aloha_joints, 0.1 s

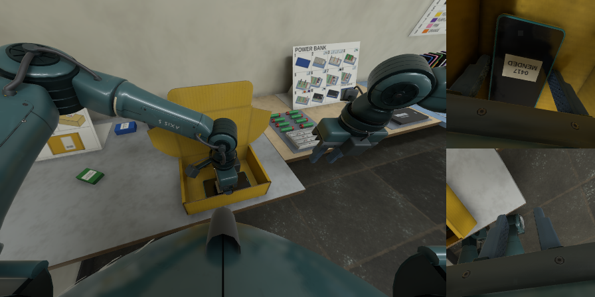R joints 123 68 -113 130 97 -85 62, 364 -261 141, 14 -1 -99, -2 -100 1, 35. L joints 103 12 -114 109 -85 67 18, 355 0 16, 0 0 -100, 97 26 0, 80. Torso joints 309. Base. Head 0 46. Camera 110 0 438, 70 0 -72, 0 -100 0
[1.789, 0.212, -1.983, 1.905, -1.477, 1.163, 0.321, 0.72, 2.141, 1.180, -1.966, 2.274, 1.688, -1.483, 1.079, 0.32, 0.309, 0.000, 0.000, 0.000, -0.001, 0.801]

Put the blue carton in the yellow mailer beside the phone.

[1.826, 0.227, -1.946, 1.917, -1.432, 1.197, 0.310, 0.79, 2.142, 1.181, -1.965, 2.275, 1.688, -1.483, 1.079, 0.32, 0.309, 0.000, 0.000, 0.000, -0.001, 0.800]
